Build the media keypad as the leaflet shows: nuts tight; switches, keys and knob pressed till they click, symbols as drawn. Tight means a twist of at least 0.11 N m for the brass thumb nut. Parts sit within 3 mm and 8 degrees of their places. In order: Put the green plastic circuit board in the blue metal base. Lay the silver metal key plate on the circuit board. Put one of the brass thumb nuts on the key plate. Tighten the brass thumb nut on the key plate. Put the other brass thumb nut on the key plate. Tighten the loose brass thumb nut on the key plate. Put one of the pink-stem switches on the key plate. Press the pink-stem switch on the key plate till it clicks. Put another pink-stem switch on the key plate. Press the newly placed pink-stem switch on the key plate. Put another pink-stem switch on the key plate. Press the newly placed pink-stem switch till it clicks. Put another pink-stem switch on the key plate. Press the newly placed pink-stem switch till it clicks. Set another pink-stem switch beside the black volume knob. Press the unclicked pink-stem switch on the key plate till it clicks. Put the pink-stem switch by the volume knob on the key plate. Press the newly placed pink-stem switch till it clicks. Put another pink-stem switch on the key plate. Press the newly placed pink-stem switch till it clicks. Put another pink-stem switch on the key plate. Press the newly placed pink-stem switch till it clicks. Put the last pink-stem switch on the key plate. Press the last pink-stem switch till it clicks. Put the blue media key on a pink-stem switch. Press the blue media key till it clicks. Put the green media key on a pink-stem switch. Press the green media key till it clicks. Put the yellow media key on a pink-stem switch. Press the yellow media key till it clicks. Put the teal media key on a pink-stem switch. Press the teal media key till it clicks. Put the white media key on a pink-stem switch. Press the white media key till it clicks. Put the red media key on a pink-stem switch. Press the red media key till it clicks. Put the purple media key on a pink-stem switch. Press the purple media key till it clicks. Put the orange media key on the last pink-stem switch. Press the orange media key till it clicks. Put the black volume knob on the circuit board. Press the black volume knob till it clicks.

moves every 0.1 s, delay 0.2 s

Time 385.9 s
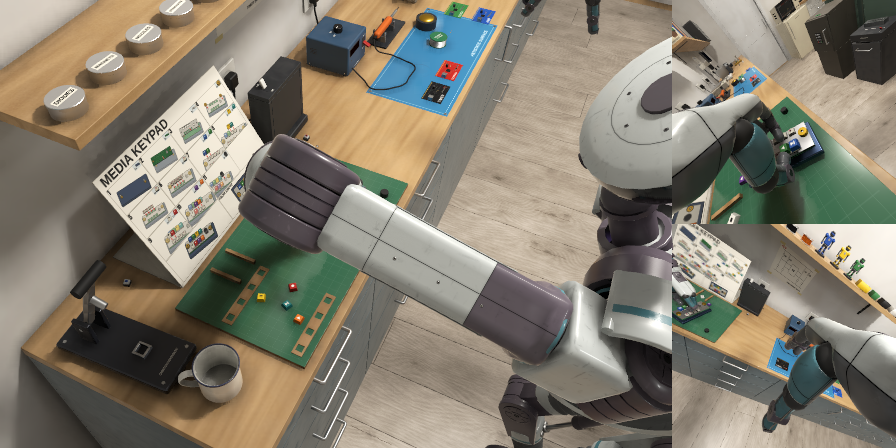C551 R625674537500600500414500552119t521486652i530630654m506630655e748655483 L510762472505599508440510421011t524464634i526420636m509446592e492633368

L492504491497503502500e497503495
L496509495
L498511498499501500500
L499512499e495512500
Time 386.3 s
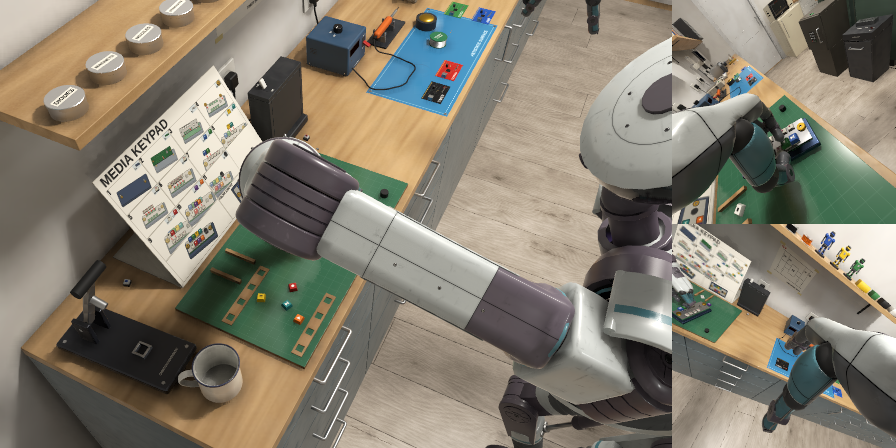C551 R625674537500600500414500552119t521486652i530630654m506630655e748655483 L507760469503600505437506423010t524464634i526420636m509446593e492632366

L499514500i499499501e494514499
L498516499e495512499
Li499498504e497509502
L498514498i499498506
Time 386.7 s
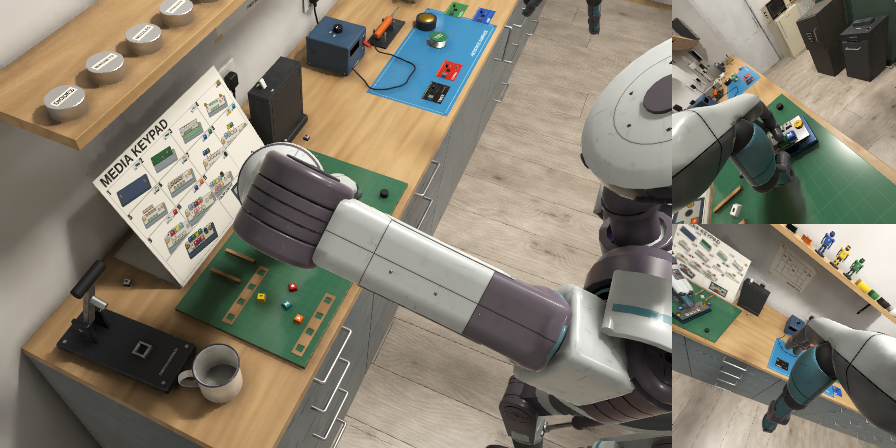C551 R625674537500600500414500552119t521486652i530630654m506630655e748655483 L507762469504600505436506424010t524464634i527421632m509446593e490636365

L498514498
Li498498507
Li498497508
hold
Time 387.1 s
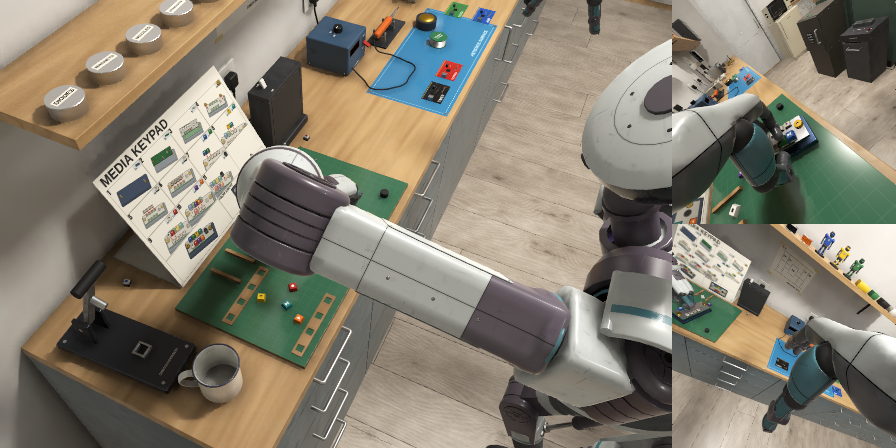C551 R625674536500600500414500552119t521486652i530630654m506630655e748655483 L507763469505600505436507423010t524463634i527421631m509446593e489637364

Li498496508
Li498495508
L498515498
L498510498i498494509
